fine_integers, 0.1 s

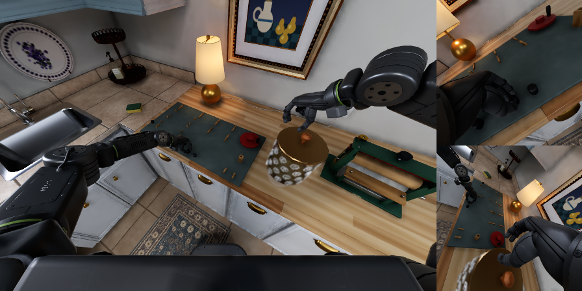R 429 -233 367, 0 1 -100, 88 47 1, 34, tips 13 16 104, 20 63 105, 5 63 105, -8 34 56, -17 33 50. L 587 159 23, -11 -18 -98, -85 53 0, 11, tips 12 -28 104, 21 -52 106, 5 -50 105, -8 -34 52, -17 -33 47. Base. Head 0 52. Camera 115 -15 662, 62 1 -78, 0 -100 -1
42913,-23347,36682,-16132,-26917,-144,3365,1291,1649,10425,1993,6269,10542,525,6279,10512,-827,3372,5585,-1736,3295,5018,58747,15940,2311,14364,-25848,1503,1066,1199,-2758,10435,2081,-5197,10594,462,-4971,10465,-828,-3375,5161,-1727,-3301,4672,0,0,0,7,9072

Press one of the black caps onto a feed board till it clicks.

42910,-23352,36681,-16136,-26920,-151,3337,1297,1637,10425,2009,6198,10559,523,6286,10508,-831,3375,5645,-1709,3297,5021,58748,15936,2313,14363,-25846,1503,0,1409,-4152,10024,1854,-4179,10280,466,-4373,10260,-837,-3385,5118,-1672,-3299,4629,6,5,2,5,9072
